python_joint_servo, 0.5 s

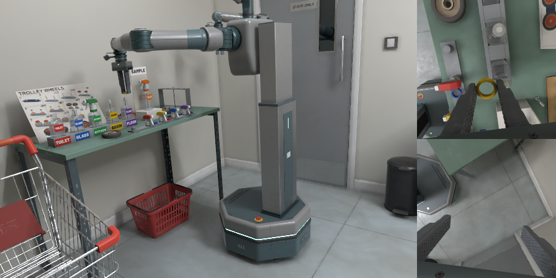R joints 123 57 -102 113 -68 97 2, 512 -328 1217, 0 0 -100, 79 -61 0, 125. L joints 96 71 -95 95 -87 91 -65, 563 525 1048, -1 -1 -100, 100 2 -1, 36. Torso joints 773. Base. Camera -933 1627 1222, 62 -74 -26, -78 -62 -8
right.servo_j([2.142, 1.002, -1.788, 1.968, -1.191, 1.696, 0.042])
right.gripper.move(0.125)
left.servo_j([1.674, 1.241, -1.651, 1.660, -1.523, 1.583, -1.130])
left.gripper.move(0.036)
torso.move(0.773)
base.move(0.000, 0.000, 0.000)

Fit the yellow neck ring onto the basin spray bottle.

left.servo_j([1.626, 1.201, -1.635, 1.317, -1.548, 1.561, -1.433])
left.gripper.move(0.030)
